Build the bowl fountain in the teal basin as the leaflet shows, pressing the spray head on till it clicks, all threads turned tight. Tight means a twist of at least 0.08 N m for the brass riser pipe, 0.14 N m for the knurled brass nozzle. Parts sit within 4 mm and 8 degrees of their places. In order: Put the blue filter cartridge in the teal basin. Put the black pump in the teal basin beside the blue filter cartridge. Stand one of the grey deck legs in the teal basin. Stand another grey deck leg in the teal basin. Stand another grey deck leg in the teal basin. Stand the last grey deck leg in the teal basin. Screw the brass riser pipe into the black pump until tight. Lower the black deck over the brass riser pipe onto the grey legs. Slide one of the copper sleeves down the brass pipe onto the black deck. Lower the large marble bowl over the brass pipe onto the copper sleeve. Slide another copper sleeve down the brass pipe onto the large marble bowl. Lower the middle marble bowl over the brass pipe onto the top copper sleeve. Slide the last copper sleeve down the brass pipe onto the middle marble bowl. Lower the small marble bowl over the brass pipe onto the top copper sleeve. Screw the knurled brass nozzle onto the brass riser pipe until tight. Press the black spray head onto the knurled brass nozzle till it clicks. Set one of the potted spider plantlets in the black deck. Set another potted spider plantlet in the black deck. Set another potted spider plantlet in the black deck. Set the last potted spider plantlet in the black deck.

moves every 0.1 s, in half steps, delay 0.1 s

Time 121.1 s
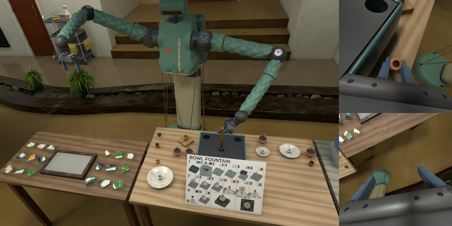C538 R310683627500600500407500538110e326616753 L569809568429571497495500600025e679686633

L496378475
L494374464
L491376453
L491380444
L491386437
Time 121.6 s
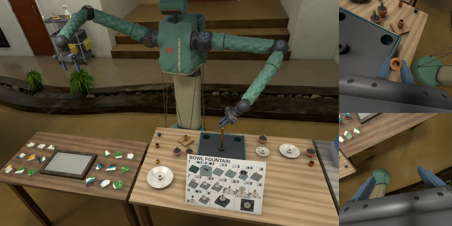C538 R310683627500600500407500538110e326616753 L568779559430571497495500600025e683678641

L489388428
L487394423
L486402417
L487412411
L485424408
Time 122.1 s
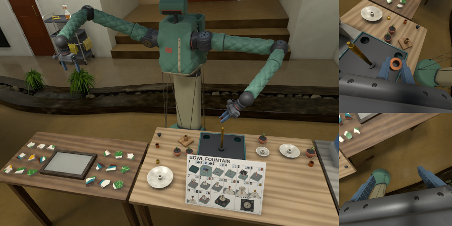C538 R310683627500600500407500538110e326616753 L565751540429571497496500600025e681678636

L486444413e463510432
L489468428e463506436
L493482449
L495492469
L498494487
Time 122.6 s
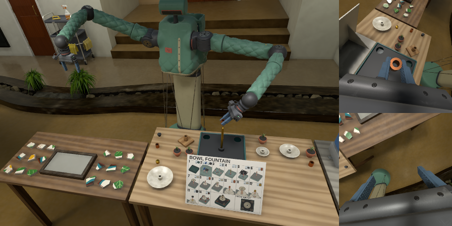C538 R310684627500600500407500538110e326616753 L562739519429571497496500600025e674680623

hold
hold
L499498502
hold
hold
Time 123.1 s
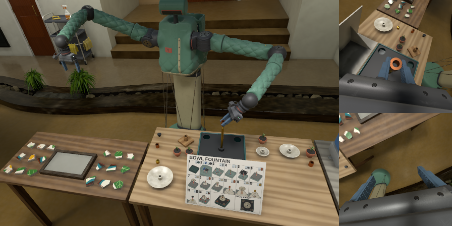C538 R310683627500600500407500538110e326616753 L562739517429571497496500600025e673680622

hold
L501498503
hold
hold
hold
L501506503
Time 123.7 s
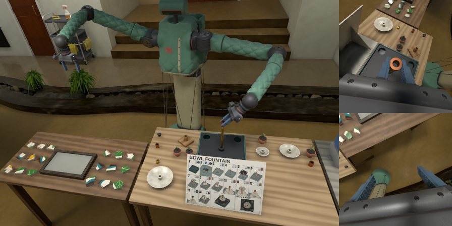C538 R310683627500600500407500538110e326616753 L562739517429571497496500600025e673680621

L501516503
L500520504
L500516504
L501514503
L501514503
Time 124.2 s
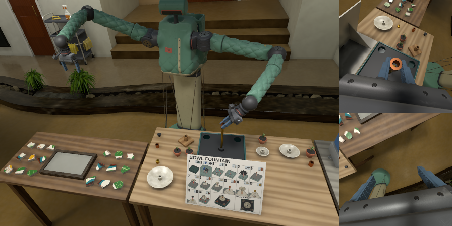C538 R310683627500600500407500538110e326616753 L562744517429571497496500600025e672681621

L499516502
L499520502
L501528503
L501538503
L501554503
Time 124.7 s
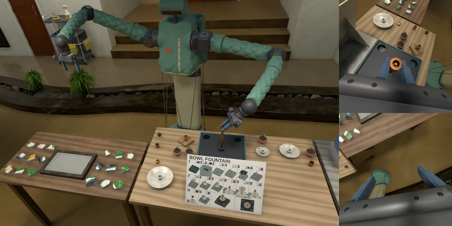C538 R310683627500600500407500538110e326616753 L562751517429571497496500600025e672682620

L499566502
L499578502
L499586502
L501586503e477526472
L500580504e477522472
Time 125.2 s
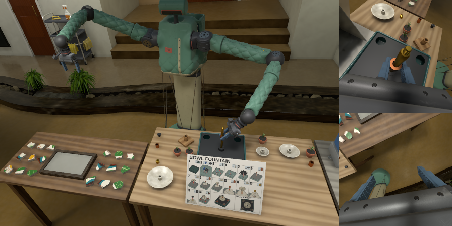C538 R310683627500600500407500538110e326616753 L562771517429571497496500600025e669687617

L501562503
L501550503
L501536503
L501526503
L501518503
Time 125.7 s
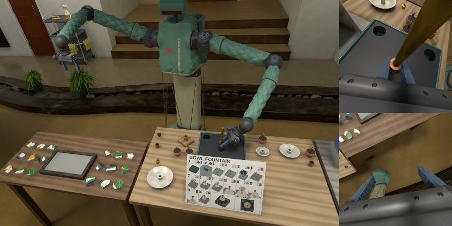C538 R310683627500600500407500538110e326616753 L562786517429571497496500600025e666692613

L499512502
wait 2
L501498503
hold
L501498503500500500517
hold
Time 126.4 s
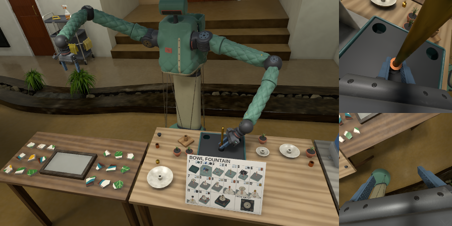C538 R310683627500600500407500538110e326616753 L562789517429571497496500600025e665693613

hold
hold
hold
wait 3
L501494503
hold
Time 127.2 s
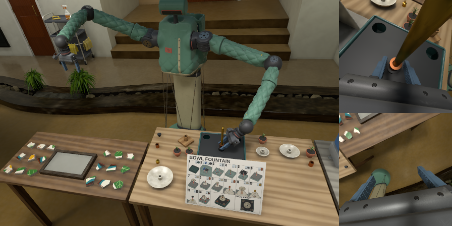C538 R310683627500600500407500538110e326616753 L562789517429571497496500600042e665693613

hold
L498496503
hold
L501494503
L515482502
L527468505
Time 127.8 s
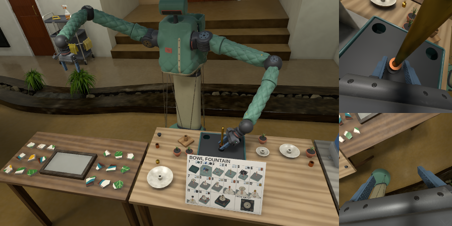C538 R310683627500600500407500538110e326616753 L562788517429571497496500600042e665693613

L540454512
L540446523
L529444545500498500500
L505448566500498500506
L466462577500496500500
